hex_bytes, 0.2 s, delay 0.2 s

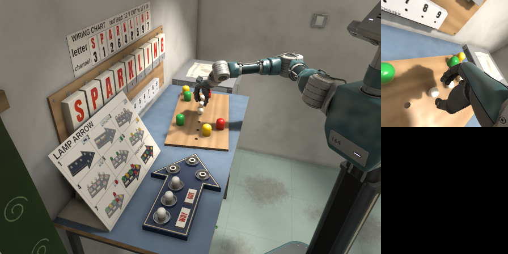R 74 667 1241, -1 100 0, -55 0 83, 40, tips 15 19 124, 23 74 126, 6 74 126, -10 40 66, -21 39 59. Base. Camera 758, 2 55 83, 100 -3 0

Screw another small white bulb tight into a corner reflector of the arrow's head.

7FF80C921800800800940800800800800800800800800800800800800800800800800800800
